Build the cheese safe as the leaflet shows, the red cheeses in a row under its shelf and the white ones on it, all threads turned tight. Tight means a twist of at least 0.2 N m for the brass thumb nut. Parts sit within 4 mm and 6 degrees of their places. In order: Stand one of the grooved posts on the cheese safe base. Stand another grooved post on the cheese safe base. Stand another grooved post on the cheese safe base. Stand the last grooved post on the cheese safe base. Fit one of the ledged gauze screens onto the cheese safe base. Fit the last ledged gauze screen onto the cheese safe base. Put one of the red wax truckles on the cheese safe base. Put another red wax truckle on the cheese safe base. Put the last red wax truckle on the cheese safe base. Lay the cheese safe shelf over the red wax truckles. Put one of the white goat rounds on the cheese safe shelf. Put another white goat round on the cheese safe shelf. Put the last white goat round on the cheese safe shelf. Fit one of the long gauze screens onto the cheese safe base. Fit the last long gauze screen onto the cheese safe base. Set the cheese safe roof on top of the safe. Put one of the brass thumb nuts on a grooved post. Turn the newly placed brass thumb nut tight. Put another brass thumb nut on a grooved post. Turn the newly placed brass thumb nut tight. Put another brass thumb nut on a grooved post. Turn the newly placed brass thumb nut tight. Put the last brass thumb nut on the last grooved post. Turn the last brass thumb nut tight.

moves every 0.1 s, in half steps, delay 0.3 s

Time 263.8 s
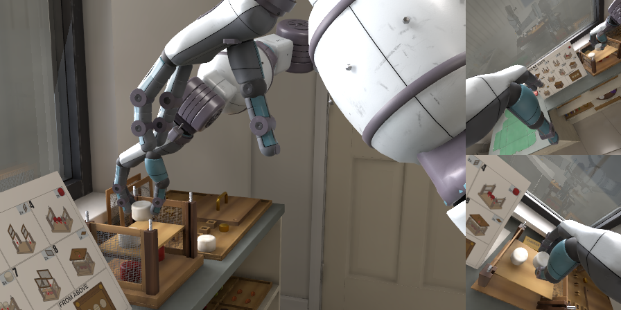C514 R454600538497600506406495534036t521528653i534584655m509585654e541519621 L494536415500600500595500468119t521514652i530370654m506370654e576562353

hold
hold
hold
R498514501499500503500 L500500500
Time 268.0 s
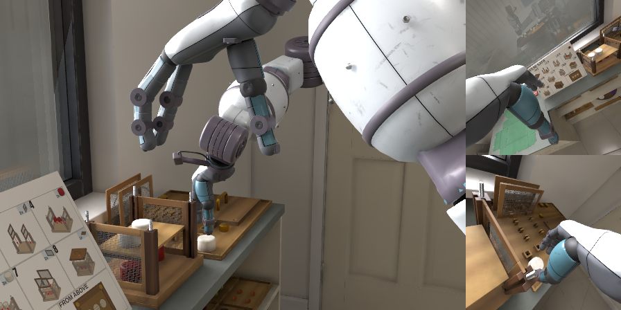C514 R486620575500600501480499598052t521522653i534595655m509594654e550529639 L494536415500600500595500468119t521514652i530370654m506370654e576562353

hold
R500518500
R501534502
R501544502
R498538501500502500500
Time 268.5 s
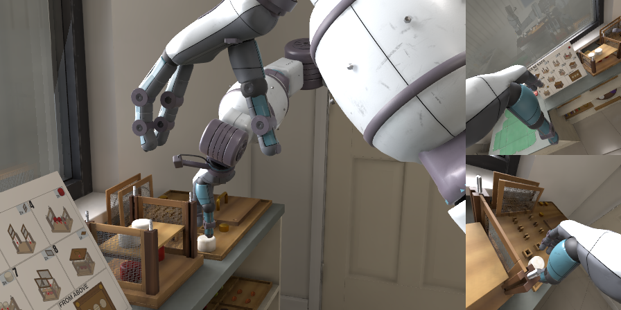C514 R486621575501600501480500598052t521522653i534595655m509594654e550530639 L494536415500600500595500468119t521514652i530370654m506370654e576562353

R500524500
R500508500
hold
Rt500502500i500497499m500498500
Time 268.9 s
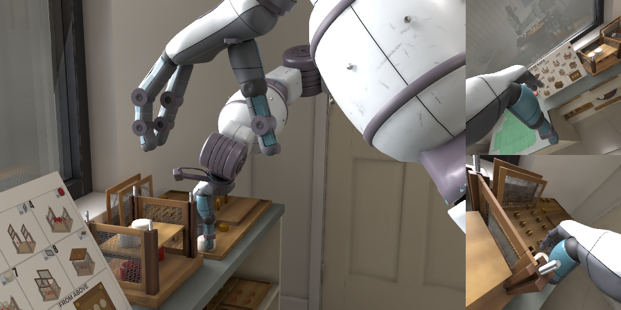C514 R486630575501600501481500598052t521522653i534595655m509594654e548536638 L494536415500600500595500468119t521514652i530370654m506370654e576562353

Rt500505500i500493499m500495500
hold
Rt500505500m500495500
Rt500504500i500496500m500495500
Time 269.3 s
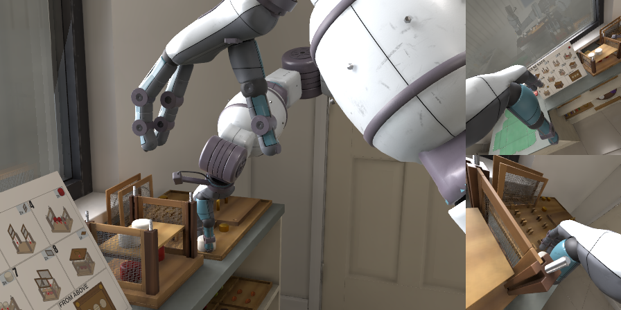C514 R486630575501600501481499598050t521523653i534593655m509593654e548536638 L494536415500600500595500468119t521514652i530370654m506370654e576562353

Rt500504500i500496500m500495500
Rt500504500m500495500
Rt500501500i500501500m500499500
Rt500504499i499500500m500499499
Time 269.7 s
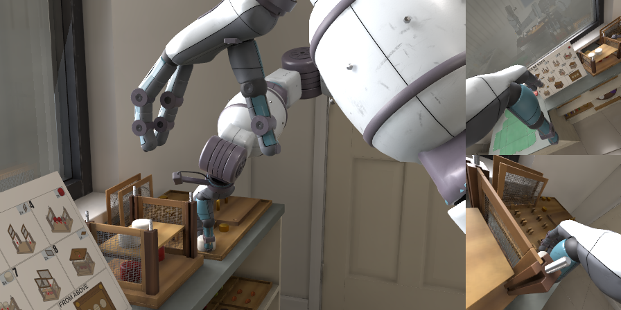C514 R486630575501600501481499598039t521528653i534587654m509588654e548536638 L494536415500600500595500468119t521514652i530370654m506370654e576562353

Rt501505499i499499500m499498499
Rt501506499i499497500m499497499
R500494500t500505499e499490498
R500488500
R500478500
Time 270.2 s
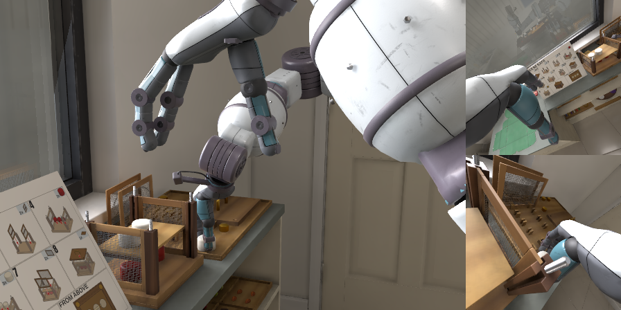C514 R486630575501600501481499598037t522529653i533586655m509586655e548536638 L494536415500600500595500468119t521514652i530370654m506370654e576562353

R500472500
R500480500
R500492500
hold
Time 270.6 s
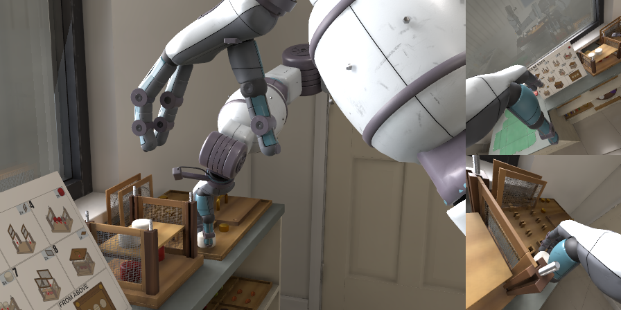C514 R486626575501600501481499598036t521529653i533586655m509586655e549534638 L494536415500600500595500468119t521514652i530370654m506370654e576562353

hold
R499478498500494500500
R499454498500488500500e513466510
R499430498500480500500e519448514
R498414496500472500500e527444519
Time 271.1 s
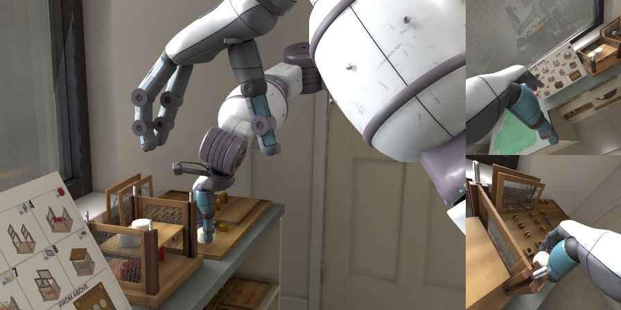C514 R486625575501600501481500598036t521529653i533586655m509586655e549532639 L494536415500600500595500468119t521514652i530370654m506370654e576562353

R493398492500462500500e537438526
R486390486499454503500e540432523
R474398474498448501500
R458406461498446501500
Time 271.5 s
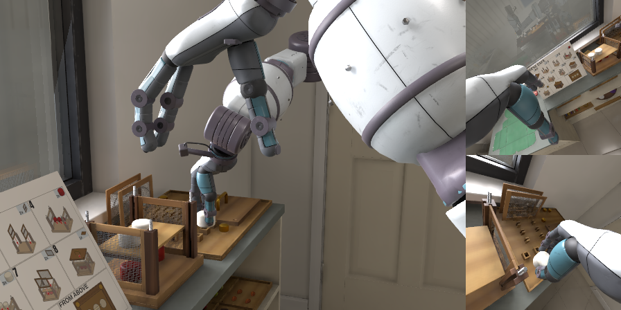C514 R485612575501600501467500594036t521529653i533586655m509586655e553524641 L494536415500600500595500468119t521514652i530370654m506370654e576563353

R439434445498446501500e499474487
R425464433498448501500t499504499e481490473
R419498427499450503500e467512466
R422526430499454503500e463528468
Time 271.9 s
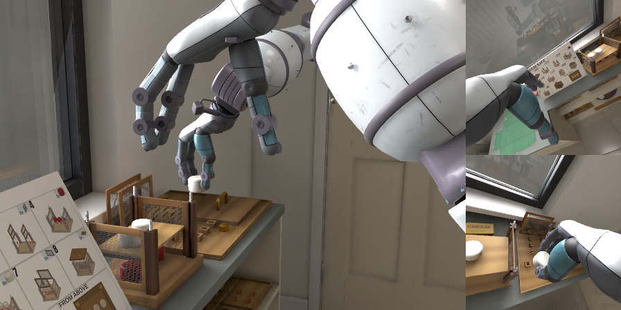C514 R478587568500600500431500573036t521529653i533586655m509586655e559511643 L495536415500600500595500468119t521514652i530370654m506370654e576562353

R440554447496462502500e467544477
R460568466497472503500e476548488
R483570485497484503500e487542499
R496556495
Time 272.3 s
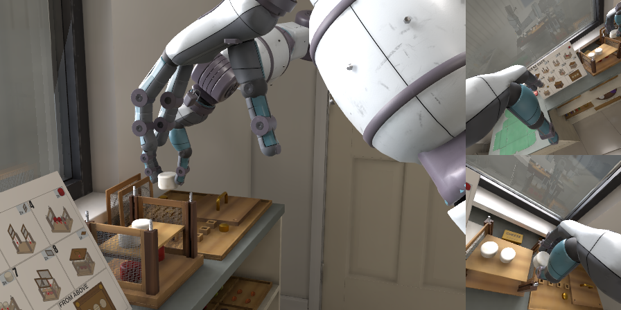C514 R462588553501600500410501544036t520529653i533585655m509586655e551515636 L494536415500600500595500468119t521514652i530370654m506370654e576562353

R500534500498498501500
R500512500
hold
R502502499
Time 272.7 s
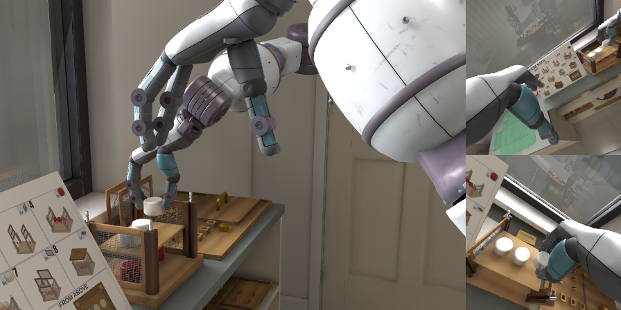C514 R458600550500600499406500534037t520529653i533585655m509586655e549521635 L494536415500600500595500468119t521514652i530370654m506370654e576562353

hold
hold
R500516500
R500528500
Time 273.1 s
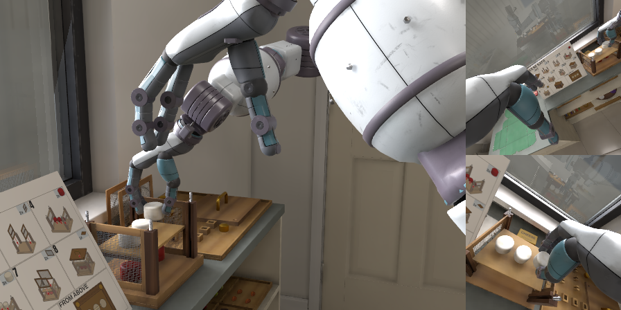C514 R458602550500600499406500534037t520529653i533585655m509586655e549522636 L494536415500600500595500468119t521514652i530370654m506370654e576562353

R500530500498500501500
R500520500t500504500
R501512502t500501500i500499500m500499500
Rt500499500i500501500m500501500
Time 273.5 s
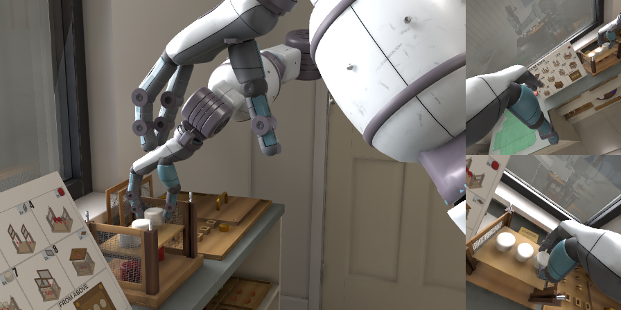C514 R458606550500600498406500534037t520529653i533585655m509586655e549525636 L494536415500600500595500468119t521514652i530370654m506370654e576562353

hold
Rt500499500i500502500m500502500
R500502500t500499500
Rt500497500i500503500m500503500
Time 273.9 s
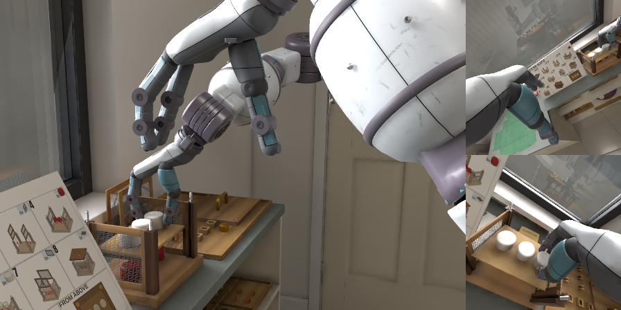C514 R459607550499600498406500534038t520528653i533586655m509586655e549526636 L494536415500600500595500468119t521514652i530370654m506370654e576562353

Rt500494500i500507500m500507500
Rt501495500
hold
hold
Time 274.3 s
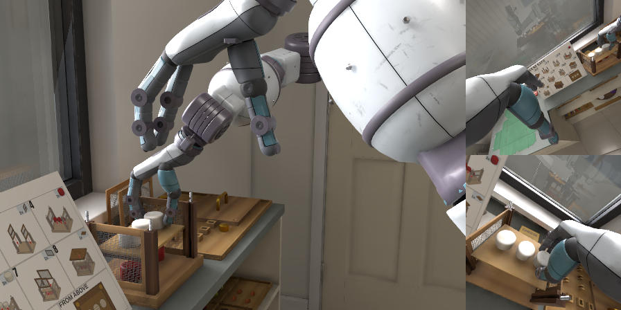C514 R459608550499600498406500534045t520525653i533590655m509590655e548526636 L494536415500600500595500468119t521514652i530370654m506370654e576562353

hold
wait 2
R500480500e501482497
R500458500t500501500i500499500m500498500e506470498
R500438504501500502500e509466501
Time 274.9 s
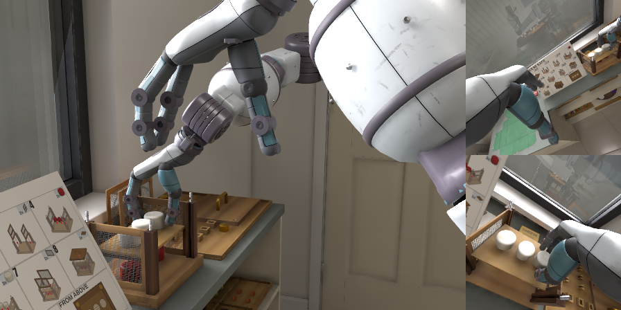C514 R459608550499600498406500534052t521522653i533594655m509595655e548526636 L494536415500600500595500468119t521514652i530370654m506370654e576562353

R497432514502500504500t500503500i500498500e516464508
R489434537502500506500t500501500
R482446561505500507500t501504500i500497500m500498500
R475454577505500511500t500501500
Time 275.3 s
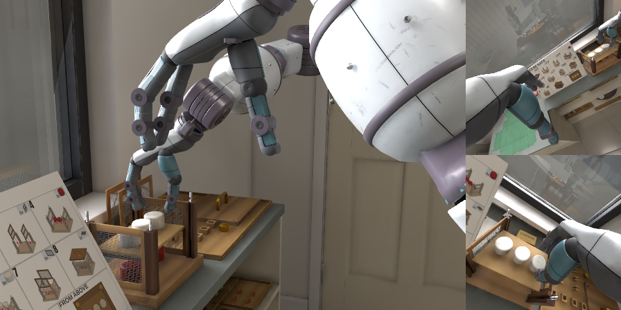C514 R458596552498600499406498534050t521523653i533593655m509593655e551519637 L494536415500600500595500468119t521514652i530370654m506370654e576562353

R475474586505500511500t500504500i500495500m500495500e539492542
R473488589505500513500t500504500i500494500m500495500e536500540
R473492587505500513500i500494500m500495500e536506540
R473502589505500513500t500504500i500495500m500495500e536516541
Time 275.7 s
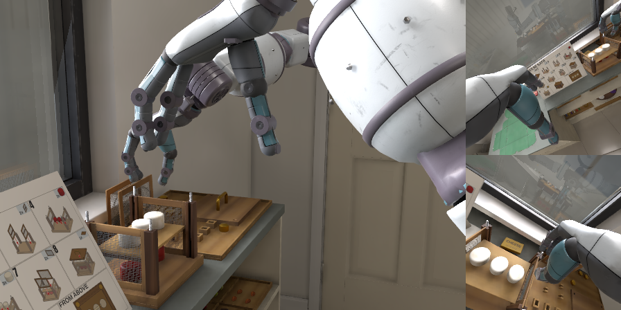C514 R453587567491600502406491534044t521525653i533590655m509590655e558516645 L494536415500600500595500468119t521514652i530370654m506370654e576562353

R472502591505500513500t500504500i500495500m501495500e535514538
R472508591505500513500i500496500m501495500e531516533
R473514587505500513500t500504500i500495500m500495500
R476530583505500511500t500504500i500496500m500495500
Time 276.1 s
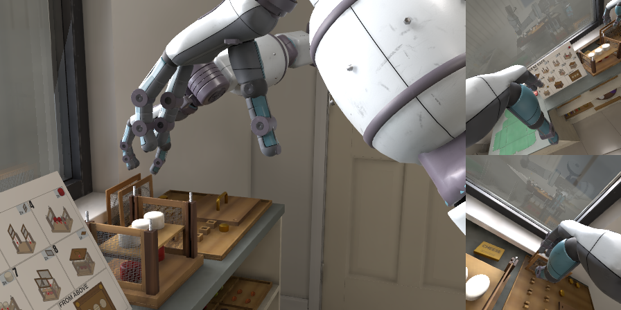C514 R448586584483598505407482533034t522530653i533584655m509585655e564518651 L494536415500600500595500468119t521514652i530370654m506370654e576562353

R475538577505500511500t500504500i500496500m500495500
R483548554504500509500t500504500i500497500e511532517
R491548530t500504500e506522509
R496530510502500504500t500504500e499518503
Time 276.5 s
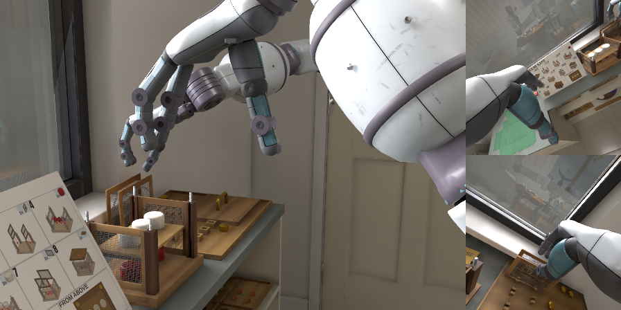C514 R442590603475596509409474532024t522534653i533578655m509578655e570523658 L494536415500600500595500468119t521514652i530370654m506370654e576562353

R499514503t500502499i500498499m500498499
Rt499501500i500500499m499500500
Rt499501500
Ri500501500m500501500
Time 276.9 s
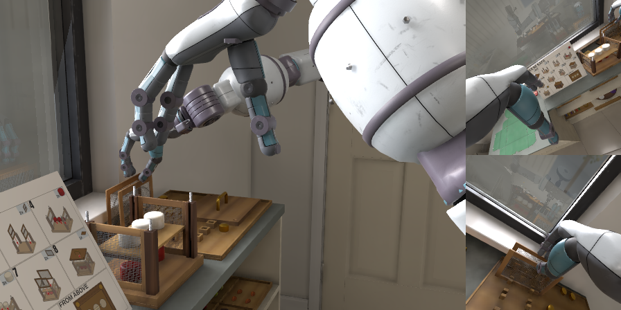C514 R439598609471595510410470532016t522539653i533575655m509576654e572529661 L494536415500600500595500468119t521514652i530370654m506370654e576562353

Rt500501500
R500502500
R500512500500500494500
R498526501498500490500
R498534501497500493500
R498536501e495512498
